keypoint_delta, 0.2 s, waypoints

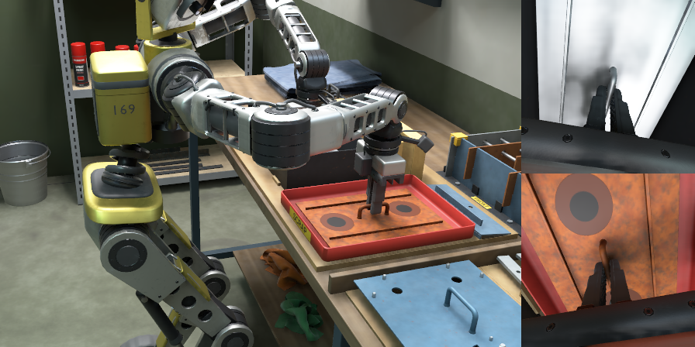R 235 556 1046, 0 100 2, 30 2 -95, 8. L 122 555 1315, -1 100 -1, -95 -1 -31, 8. Base. Camera 601, 1 43 91, 100 -2 0

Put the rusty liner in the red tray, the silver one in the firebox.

R498497500503500493499500508 L499500501507500502493500498 B500500500
